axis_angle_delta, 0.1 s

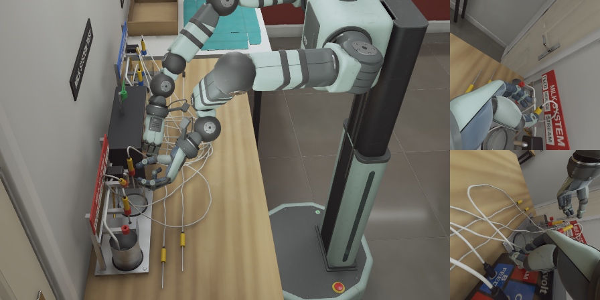R 577 110 99, 32 0 -95, 0 100 0, 0, tips 29 32 104, 16 49 106, 5 37 54, -8 32 49. L 581 293 208, 100 6 -6, 8 -82 57, 22, tips 13 -22 104, 20 -56 105, 5 -56 105, -9 -34 56. Base. Camera 437 1112 1039, -6 -73 -68, -100 7 1

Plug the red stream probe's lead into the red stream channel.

right position: 1.2 -0.4 0.0; rotation: -0.07 -0.78 -0.62 1.3; thumb: -1.0 0.9 -0.2; index: 0.0 -1.1 -0.4; middle: 0.0 0.0 0.1; ring: 0.0 -0.1 0.0
left position: 0.2 0.0 -0.1; rotation: -0.34 0.94 -0.09 0.2; thumb: 0.0 0.0 0.0; index: 0.0 0.0 0.0; middle: 0.0 0.0 0.0; ring: 0.0 0.0 -0.1
base: 0.0 0.0 0.0
